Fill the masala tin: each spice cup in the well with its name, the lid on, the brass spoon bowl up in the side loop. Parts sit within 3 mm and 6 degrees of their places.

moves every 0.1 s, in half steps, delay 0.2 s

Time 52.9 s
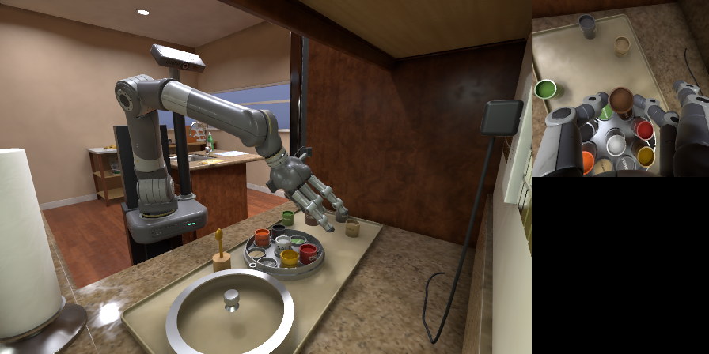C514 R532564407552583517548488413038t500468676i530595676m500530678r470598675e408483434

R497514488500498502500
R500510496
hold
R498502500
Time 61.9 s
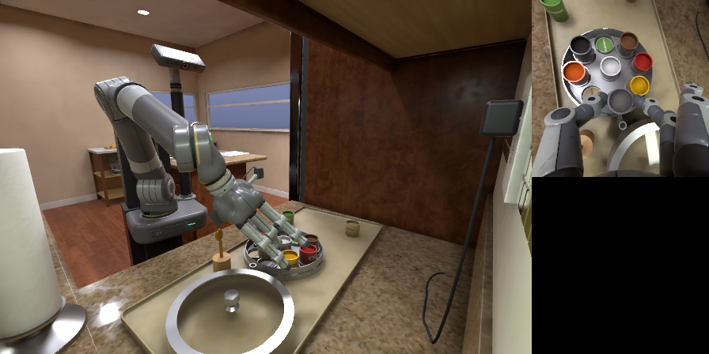C514 R500573382549584524560488421039t500467675i530607671m500530678r470594676e397484429

R500518500
R498514500
R498512500
R500508500
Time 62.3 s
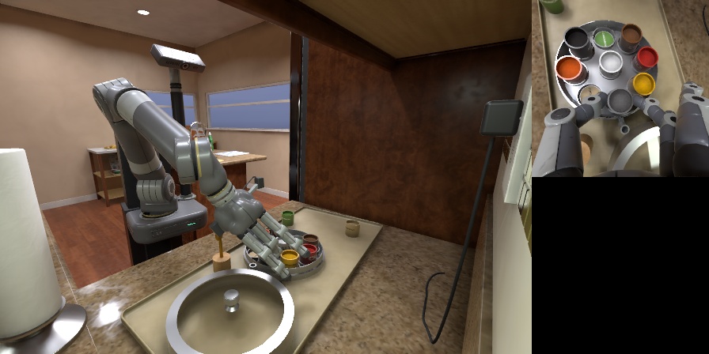C514 R500578383549584525560488421039t500467675i530607671m500530678r470594676e397486427

R500506500
hold
hold
hold
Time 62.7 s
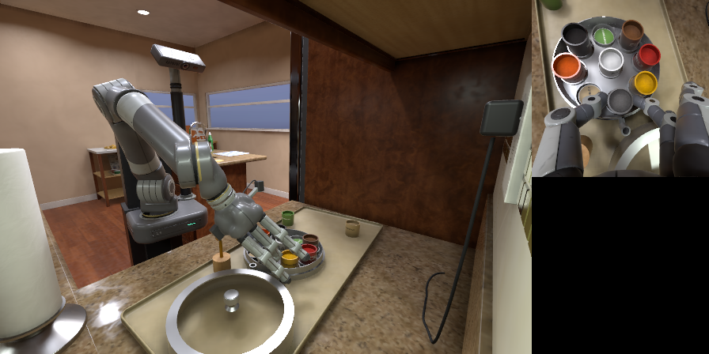C514 R500580383549584524560488421039t500467675i530607671m500530678r470594676e397486426

R500500500t500506499m500491498
R500502500t500502499m500497499
R500500500t500499500i500501500m500501500
R500494502t500498500m500502500
R500478502t500497500m500503500
R501460506500502500500t500497500i500500501
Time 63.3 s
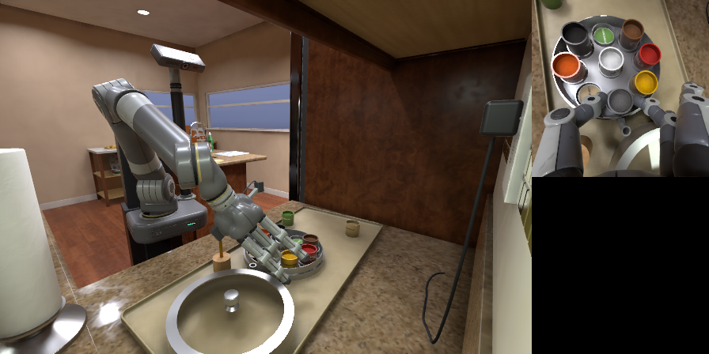C514 R500580382549584524560488421041t500467675i530607671m500531678r470594676e397486426

R506446526500512502500i500501500m500502500r500504498
R514442547500522504500t500496500i500509494m500504500r500517491
R520456569500530504500i500512491r500520489
R521476577500534504500i500512491r500517490
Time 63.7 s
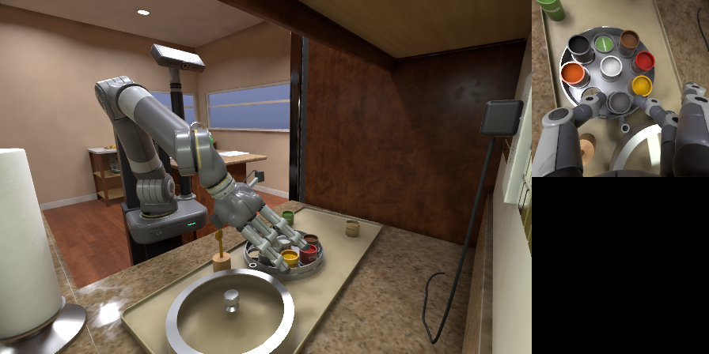C514 R501573385549584522557488419046t500464676i530608670m500534678r470595676e397483432

R521490577500534504500i500507494r500515489
R520496575500534504500i500506495m500501500r500511492
R518498573501534506500r500508493
R518498571501534506500r500504497
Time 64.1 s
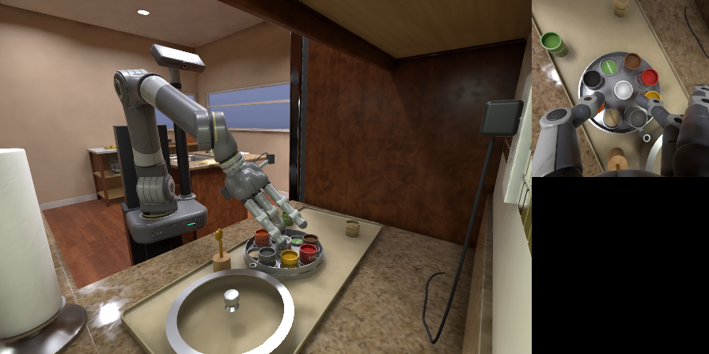C514 R505566400551586510536490407052t500461676i530619662m500537678r470616664e399474453

R520498571502534504500i500504496
R520500569502534504500i500502498r500504497
R520500571502534504500i500502498r500502498
R522498572502536504500i500504496
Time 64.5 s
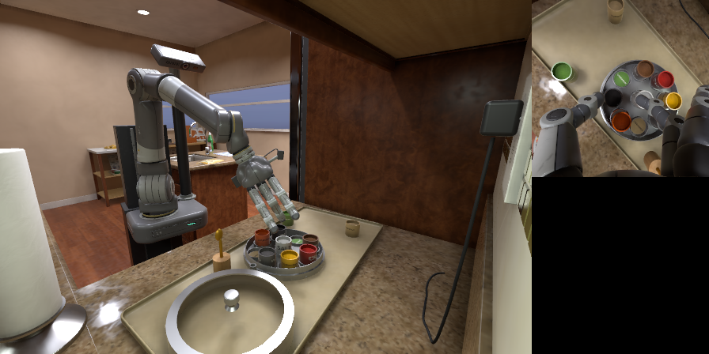C514 R510566416548587498510492401053t500461676i530623659m500537678r470623659e399470469

R522500574502536504500i500504496r500501499
R522502574502534504500
R522506574504530504500
R522510572504526504500i500504496
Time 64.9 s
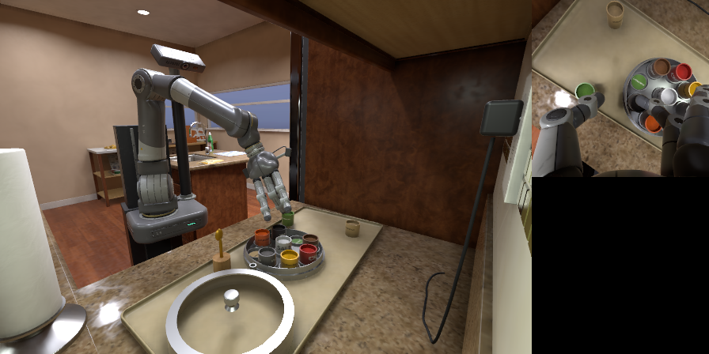C514 R514566431544589486483493402053t500461676i530622659m500537678r470623659e399470477

R517514555502520502500i500503497
R509518533500512500500
R503516516500506500500
R501512506
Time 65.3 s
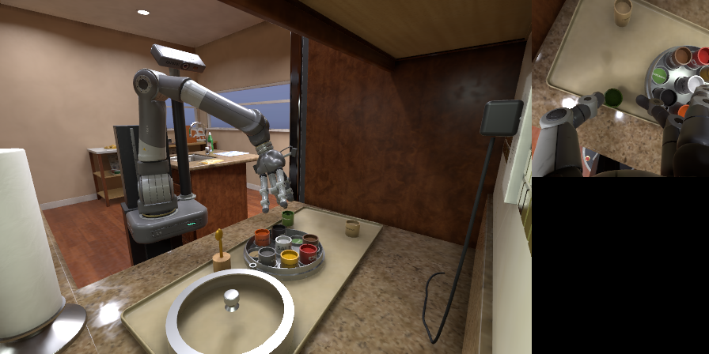C514 R518568446538590480464495407053t500461676i530622660m500537678r470623658e401470476

R500508500
hold
hold
R500516500
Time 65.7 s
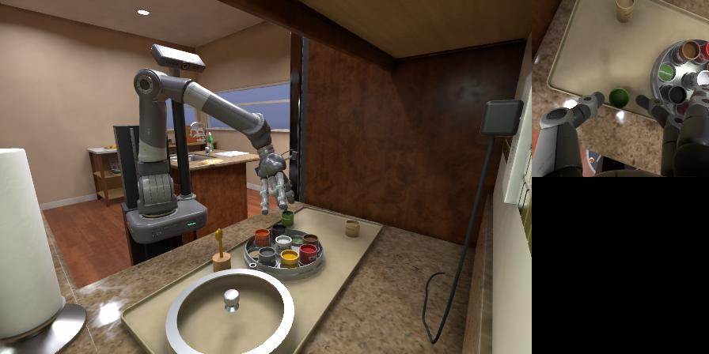C514 R519571448537590479462494408053t500461676i530621660m500537678r470623658e402470474

R500532500
R500536498
R500530500t500503500m500497500
R500522500t500502500i500503497m500496500r500501499
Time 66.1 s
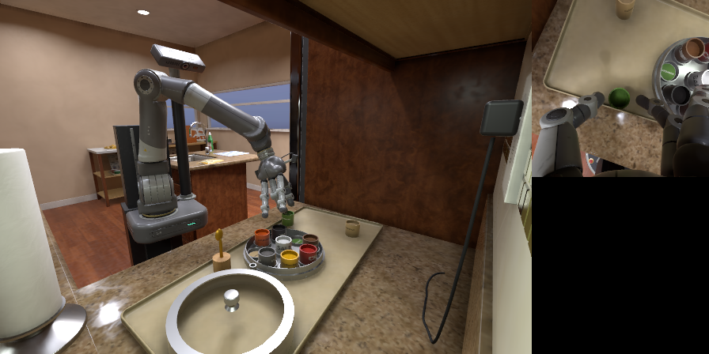C514 R519574448537590479462494408053t500461676i530621660m500537678r470623658e404471472

R500514500t500503500m500497500
R498510500t500510500m500491500
R498506500t500502500m500497500
R500504500t500505499i500502498m500492498r500499500
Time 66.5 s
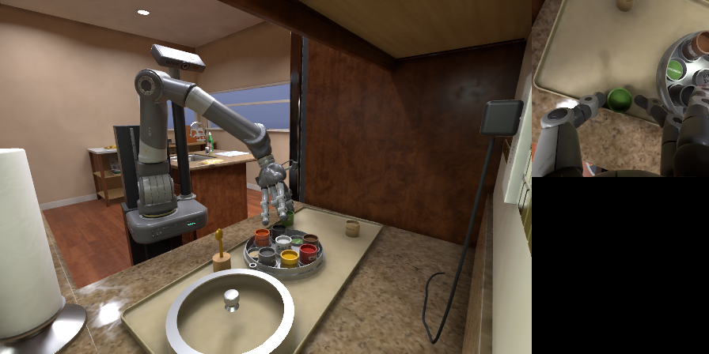C514 R519580448537590479462495408048t500463676i530620661m500534678r470623659e406471469

Rt500506498i500497502m500489497r500495504
Rt500507498i500494505m500488497r500492506
R500496500t500508498i500493505m500488497r500493505
R500480500t500508498i500495503r500495503
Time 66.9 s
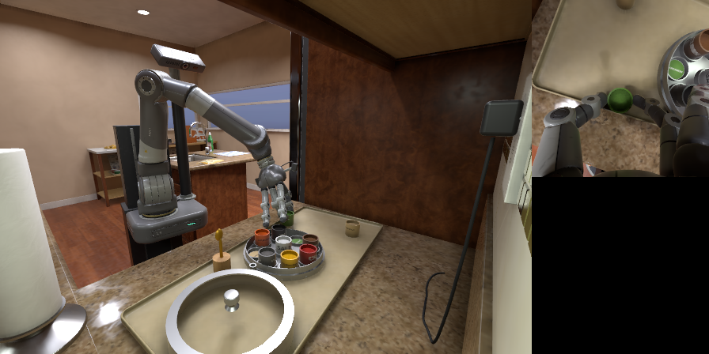C514 R519581448538590479462495408040t500467675i530618663m500530677r470618663e406471469

R500460498t500509498i500496502r500499501
R501440488500506500500i500494504
R504430474500512500500i500492505r500503498
R507442445502520500500
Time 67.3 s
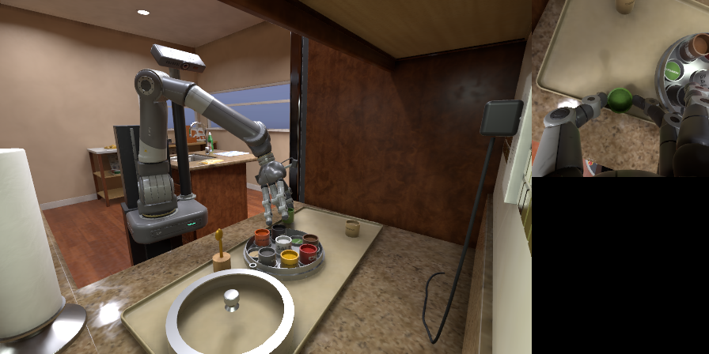C514 R519576448538590479462495408038t500467675i530609669m500529677r470605672e404471472

R511460421502524500500e515506459
R514480404500526502500e525510440
R514494402500528500500
R513504415500524500500i500498501
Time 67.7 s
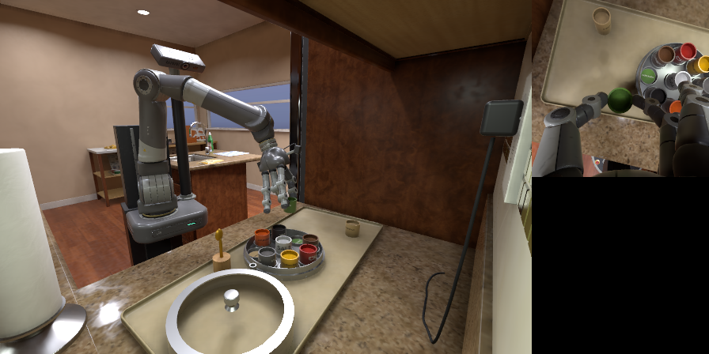C514 R520564437535590475450495414038t500467675i530602673m500529677r470606672e404471470

R510510427498518500500
R508514449498512500500
R504516472
R501512488498502498500
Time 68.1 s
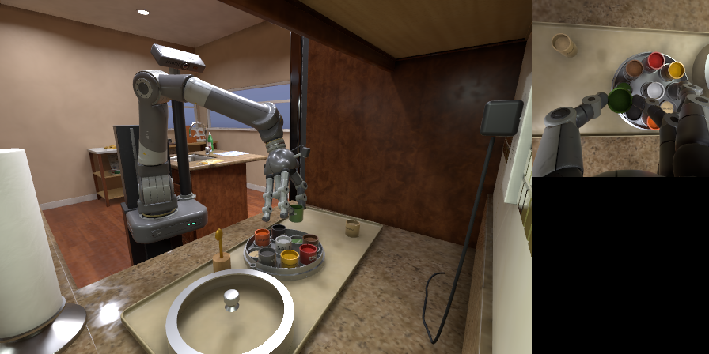C514 R523564417529591470435495424038t500467675i530601674m500529677r470606672e410474458

R500510496
hold
R500502500
hold
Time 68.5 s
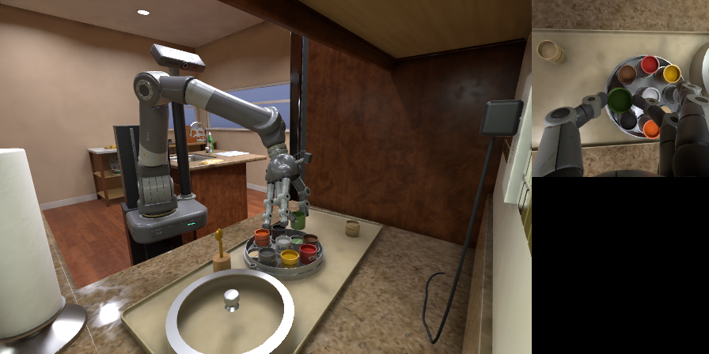C514 R523567413528590468433495426038t500467675i530600674m500529677r470606672e412475456

hold
R500518500
R500534500
R500538500
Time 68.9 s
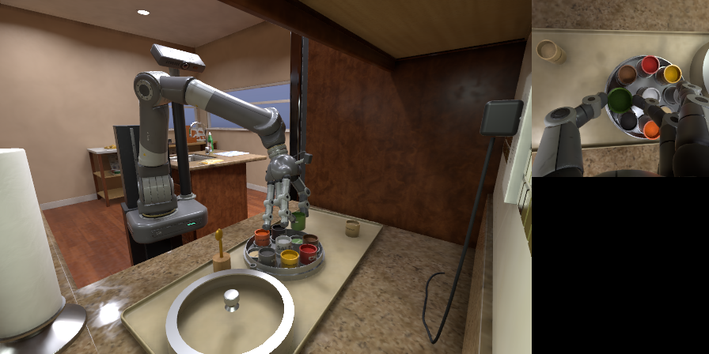C514 R524568413529590468433495426038t500467675i530600674m500529677r470606672e412475456

R498530500
R498524500
R500518500
R500514500
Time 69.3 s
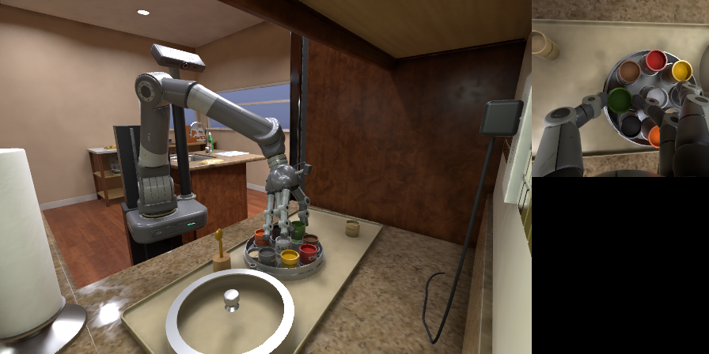C514 R523576413528590468433495426038t500467675i530600674m500529677r470606672e414476454

R500510500
R500508500
R498506500
hold
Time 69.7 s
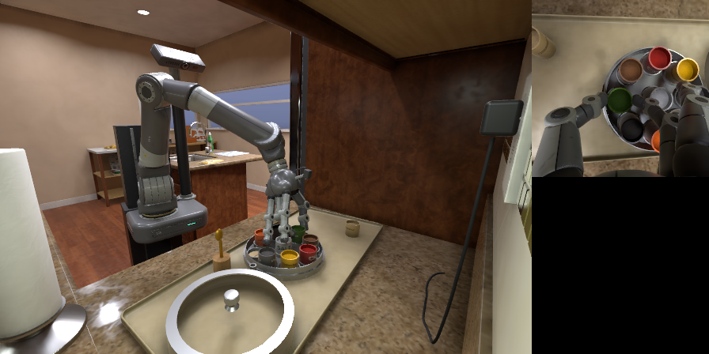C514 R524579413529590468433495426038t500467675i530600674m500529677r470606672e415477453

hold
hold
R500502500t500506499i500499500m500492498r500502499
Rt500502500m500497500r500501500
R500500500t500499500i500501500m500501500
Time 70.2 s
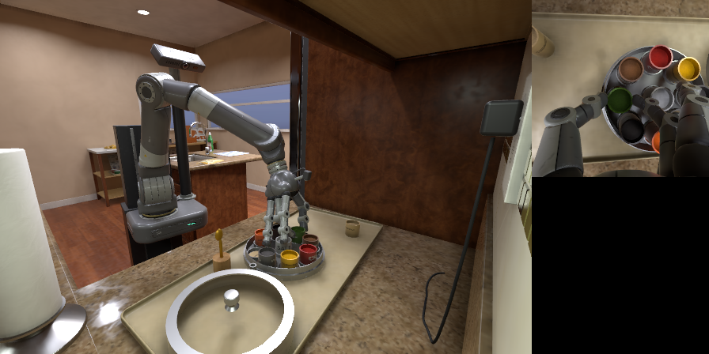C514 R523579413529590468433495426038t500467675i530600674m500529677r470606672e415477453

R500494500t500498500i500501500m500502500
R502478500t500497500m500503500
R506462501
R521450508500502500500i500503498m500502500r500503498e502502498
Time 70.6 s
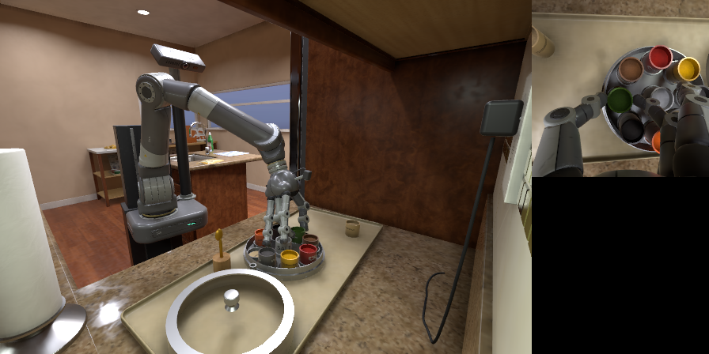C514 R523579413529590468433495426042t500466676i530601674m500531678r470606672e415477453

R543448512502504500500t500497500i500512492m500504500r500508494
R566462519502504498500t500497500i500514491m500504500r500515489
R582476525500504496500t500497500i500515490m500504500r500513490
R591490528500506496500i500514489r500510493
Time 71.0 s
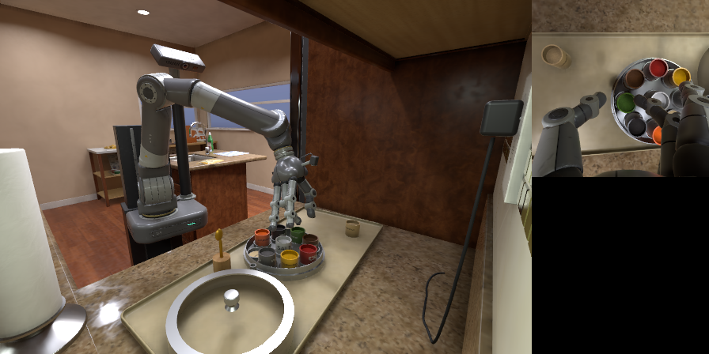C514 R530568415528590468431496427048t500463676i530606671m500534678r470608671e416477452

R593498528502506496500i500510492r500506495
R593502528502504496500i500507494r500506494
R591502526500504496500
R580508523500504496500r500505496e570546498
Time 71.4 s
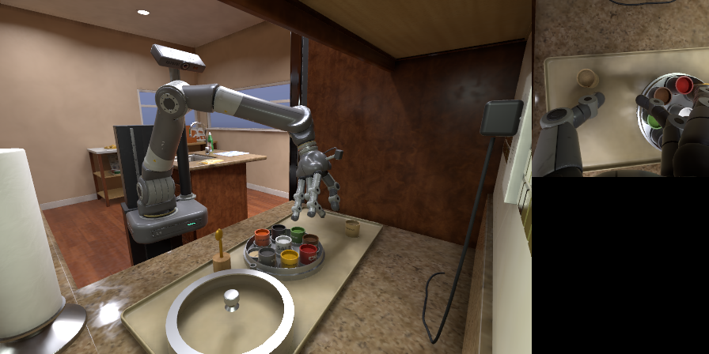C514 R550566421529590468428498430053t500461676i530622659m500537678r470620661e431484449

R566512521r500503497e558542499
R545514512500502496500
R525516508r500505496
R510514505r500503497
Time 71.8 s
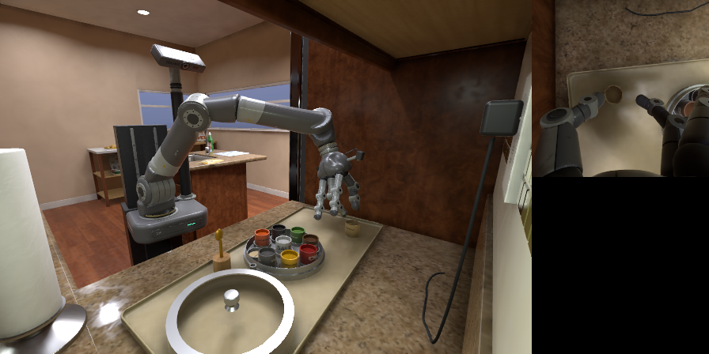C514 R566568426529590468427499432053t500461676i530624658m500537678r470620661e447495448

R504510500
Rr500505496
Rr500503497
Rr500506495
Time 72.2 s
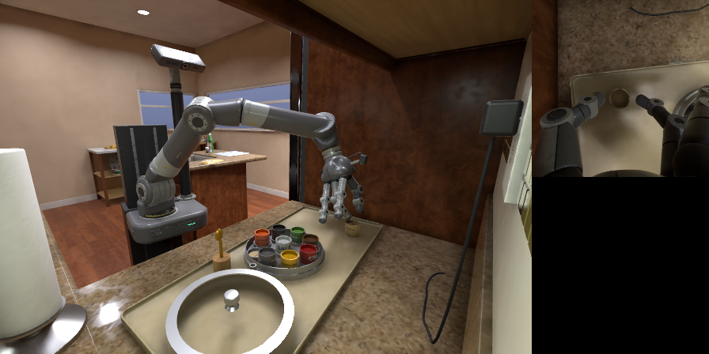C514 R569571426530590467426500432053t500461676i530624657m500537678r470618662e450497449

hold
R498502500
R498518500
R500532500
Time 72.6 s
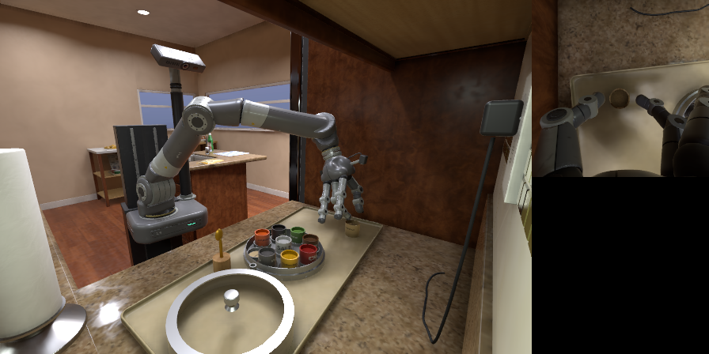C514 R569571426530590467426500432053t500461676i530624657m500537678r470623659e450497448

R502536500
R500530500t500503500m500497500
R498522500t500502500i500499500
R500514500t500503500i500501499
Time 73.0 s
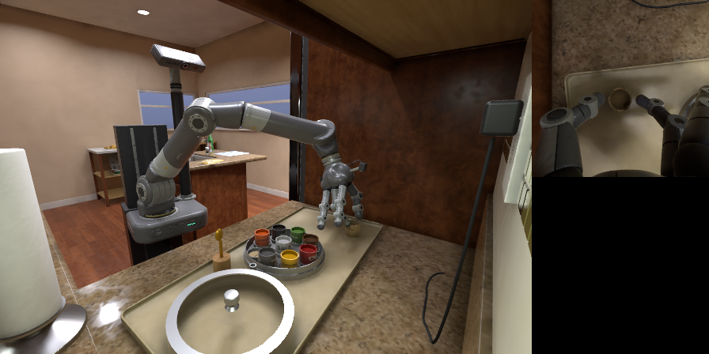C514 R569577427530590467426500432053t500461676i530624657m500537678r470624657e450498448

R500508500t500510500i500501499m500491500
R500506500t500502500i500501500m500497500
R500504498t500505499i500495504m500492498r500497502
R500504498t500501500i500499501m500498500r500500499
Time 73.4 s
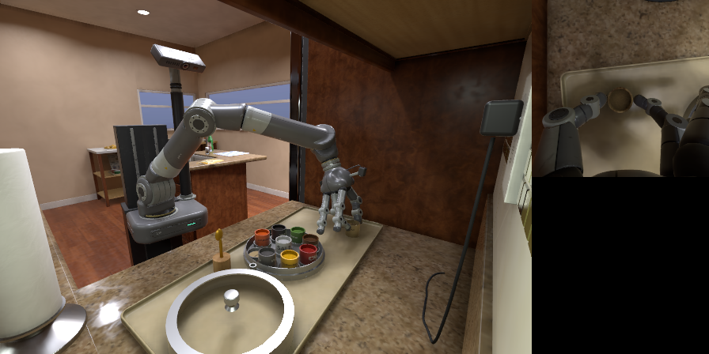C514 R569580427530590467426500432042t500466676i530625657m500532678r470624657e451499447

Rt500505499i500499501m500494499r500499501
R498496500t500508498i500499501m500489498r500498501
R498478500t500509498i500494505m500488497r500495504
R498456500500502500500t500509498i500490507m500487497r500492506
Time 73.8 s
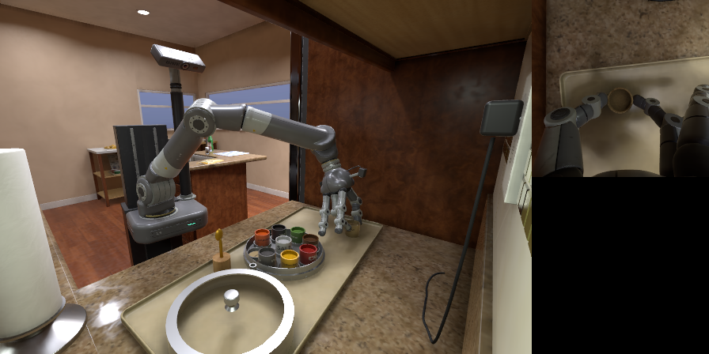C514 R569581426530590467426500432040t500467676i530621660m500530678r470620661e451499447

R486434495500510500500i500491507r500492506
R467426487500518500500i500494505r500492505e477474510
R440438477500526500500i500492505r500492505
R419460467500532500500i500496503r500492505
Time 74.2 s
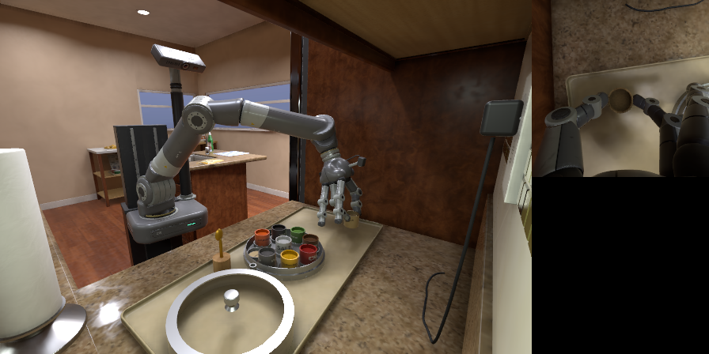C514 R567570426529589466423500436038t500468675i530612667m500530678r470612667e449496449

R411482465500536502500i500496503r500492505
R411494463500538502500i500496502r500493504
R413500465500538502500i500501500
R415500465500538502500
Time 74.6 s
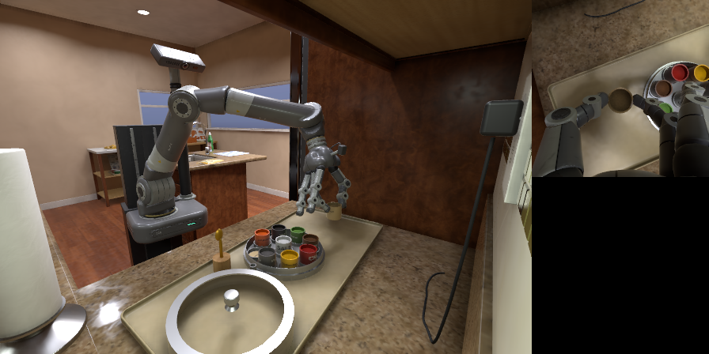C514 R549563419520589460410501457038t500468675i530607671m500530678r470603673e439488452

R415500465500538502500i500499501r500498501e464480507
R417502467500536502500e466482505
R415500465500536502500i500497502
R415500465500538502500i500503498r500499500
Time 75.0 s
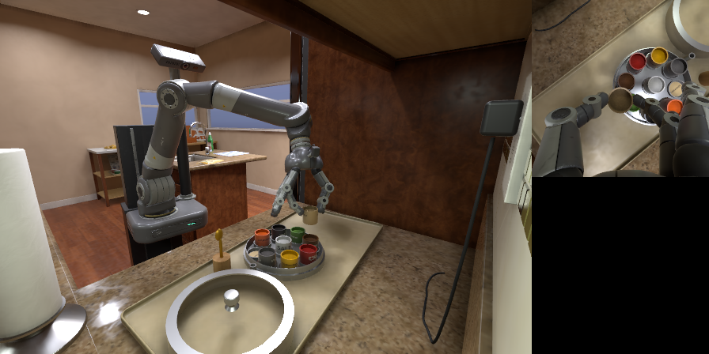C514 R530563411508589456401501484038t500468675i530606671m500530678r470599675e430482454

R411500463500538502500
R406502460500536502500i500503498r500499500
R411506463500532502500r500497501
R421510467500526502500
